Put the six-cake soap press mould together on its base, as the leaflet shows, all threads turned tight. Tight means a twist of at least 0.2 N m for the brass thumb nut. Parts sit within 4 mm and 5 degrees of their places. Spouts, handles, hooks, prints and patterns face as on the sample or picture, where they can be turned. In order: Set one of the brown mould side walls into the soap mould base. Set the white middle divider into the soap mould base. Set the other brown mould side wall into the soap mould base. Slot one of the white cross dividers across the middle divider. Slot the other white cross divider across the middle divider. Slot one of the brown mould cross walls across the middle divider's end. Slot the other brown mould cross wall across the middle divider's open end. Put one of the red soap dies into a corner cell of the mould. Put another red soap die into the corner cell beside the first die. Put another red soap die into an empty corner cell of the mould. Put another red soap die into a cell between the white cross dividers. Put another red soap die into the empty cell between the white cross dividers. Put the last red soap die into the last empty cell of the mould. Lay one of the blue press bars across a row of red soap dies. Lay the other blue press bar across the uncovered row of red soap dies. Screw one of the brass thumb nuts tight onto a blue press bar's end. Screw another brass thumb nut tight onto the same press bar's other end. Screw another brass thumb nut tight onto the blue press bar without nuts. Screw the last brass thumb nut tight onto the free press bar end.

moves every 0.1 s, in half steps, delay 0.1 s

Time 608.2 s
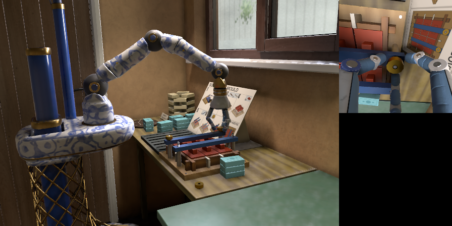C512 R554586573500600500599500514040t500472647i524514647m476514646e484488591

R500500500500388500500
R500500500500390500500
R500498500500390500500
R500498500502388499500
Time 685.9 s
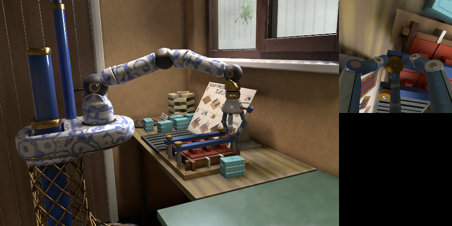C512 R563586550500600500400500494026t500478646i518509645m482510646e494508590

hold
R499502498500498500500t500505498i494498498m505497498
R499502498500494500500t500501500i499500500m501500500
R500500500500492500500t500499500i501500500m499500500
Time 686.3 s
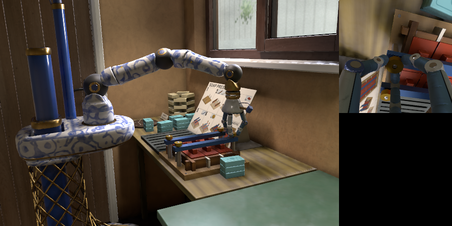C512 R563586550500600500400500493027t500477646i518510646m481510646e494508590

R500500500500484500500t500498500i502501500m499501500
R500500500500448500500t500498500m498501500
R501498502500410500500t500497500i502501500m498501500
R501496502500390500500t500497500i503501500m497502500
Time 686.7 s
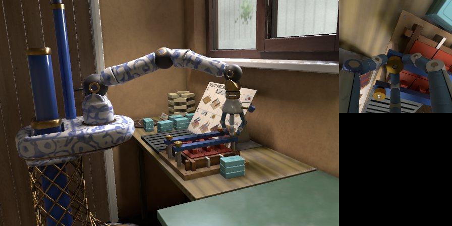C512 R563586550500600500409500458032t500475647i520511646m479511646e494507589

R500498500500386500500i503502500m497502500e499492491
R500500500500386500500
R500500500500388500500
R499498498500388500500i501501501m499501500
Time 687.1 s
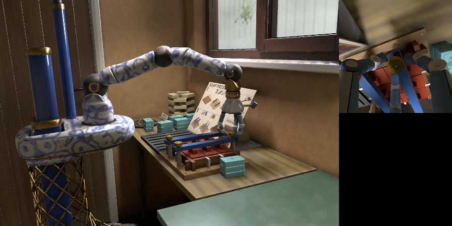C512 R563586550500600500468499405038t500472647i523513646m476513646e493505587

R500498500500386500500i501501501
R500500500500386500500
R500498500501386502500
R500498500501388502500i500501500
